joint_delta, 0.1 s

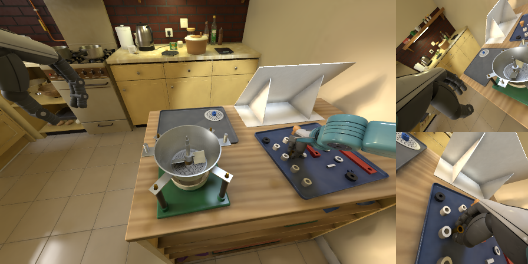R joints 117 66 -120 117 50 -65 84, 527 -343 887, -1 -1 -100, 94 -34 0, 14, tips 15 31 124, 24 60 126, 6 59 126. L joints 133 67 -72 131 100 -98 59, 382 244 1163, 0 -1 -100, -99 14 0, 35, tips 15 -22 124, 24 -72 125, 6 -72 125. Torso joints 239. Base. Camera 180 3 1300, 74 2 -67, 3 -100 0

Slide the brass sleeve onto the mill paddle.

R502500502502503497500486t501514496i499494498m500495497 Lt500500500i500500500m500500500 B500500500
